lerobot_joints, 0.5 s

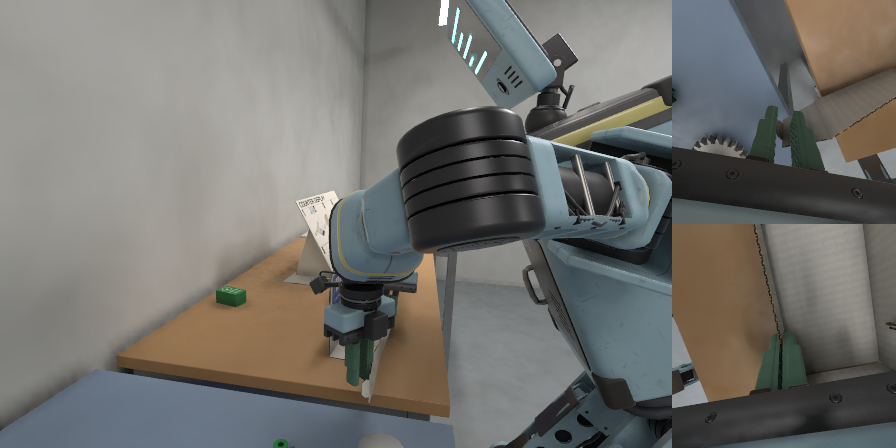R joints 105 27 -101 117 -106 63 3, 383 -14 34, 0 30 -95, 100 -1 0, 1. L joints 129 56 -123 126 -96 69 34, 394 261 60, -1 1 -100, -57 -82 0, 15. Torso joints 419. Base. Camera 281 831 407, 26 -95 -17, -96 -27 2
{"right_j1.pos": 104.7, "right_j2.pos": 27.3, "right_j3.pos": -100.6, "right_j4.pos": 116.9, "right_j5.pos": -106.3, "right_j6.pos": 63.5, "right_j7.pos": 2.5, "right_grip.pos": 1, "left_j1.pos": 129.0, "left_j2.pos": 55.9, "left_j3.pos": -122.8, "left_j4.pos": 125.8, "left_j5.pos": -96.1, "left_j6.pos": 68.7, "left_j7.pos": 34.0, "left_grip.pos": 14, "t1.pos": 419.0, "forward.pos": 0.0, "left.pos": 0.0, "turn_left.pos": 0.0}

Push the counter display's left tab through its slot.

{"right_j1.pos": 104.7, "right_j2.pos": 27.3, "right_j3.pos": -100.7, "right_j4.pos": 116.8, "right_j5.pos": -106.4, "right_j6.pos": 63.6, "right_j7.pos": 2.5, "right_grip.pos": 0, "left_j1.pos": 132.7, "left_j2.pos": 57.3, "left_j3.pos": -120.2, "left_j4.pos": 127.7, "left_j5.pos": -91.8, "left_j6.pos": 72.7, "left_j7.pos": 34.7, "left_grip.pos": 0, "t1.pos": 418.9, "forward.pos": 0.1, "left.pos": 0.0, "turn_left.pos": 0.0}
